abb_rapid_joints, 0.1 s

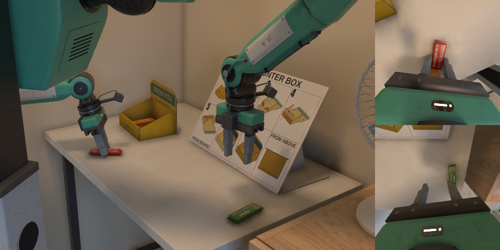R joints 31 99 -83 138 -129 50 -95, 233 -437 129, 1 0 -100, -53 -85 0, 50. L joints 26 23 -67 106 35 -79 -9, 406 -3 17, 6 -26 -96, -97 -24 0, 29. Torso joints 761. Base. Camera -785 -590 594, 90 25 -36, 27 -96 1
T_ROB_R: MoveAbsJ [30.6,99.5,-83.2,137.5,-129.2,50.4,-95.0], vmax, fine, tool0;
T_ROB_R: g_MoveTo 50.4;
T_ROB_L: MoveAbsJ [25.5,23.0,-66.6,105.9,34.8,-79.4,-9.0], vmax, fine, tool0;
T_ROB_L: g_MoveTo 29.4;
Set_torso [761.3];
Set_base [0.0,0.0,0.0];

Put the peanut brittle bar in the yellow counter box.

T_ROB_R: MoveAbsJ [27.2,99.1,-87.7,134.4,-136.2,44.3,-92.9], vmax, fine, tool0;
T_ROB_L: g_MoveTo 26.7;
